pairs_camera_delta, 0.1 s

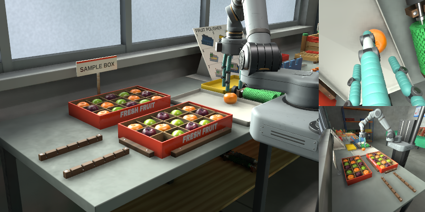R 297 -85 1526, -1 95 31, 47 -27 84, 65. Base. Camera 497, 1 -95 -33

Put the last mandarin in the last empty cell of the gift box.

position x=+5 y=+0 z=+8 rotation rx=+0.5 ry=+0.1 rz=+0.0
